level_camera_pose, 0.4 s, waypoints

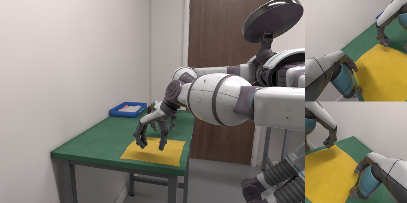R 54 341 961, 2 100 0, -100 2 7, 53, tips 21 21 154, 30 95 155, 6 95 155. L 1 344 765, -1 100 0, 91 1 -41, 54, tips 21 -21 153, 30 -95 154, 6 -95 154. Base. Camera 413, 0 21 98, 100 0 0
R514585490502600500400502507053t500500500i500500500m500500500 L500586441499600500591501459054t500500500i500500500m500500500 B500500500

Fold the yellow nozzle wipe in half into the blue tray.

R514587490501600500400501507053m500499500 L500588441499600500591501459054
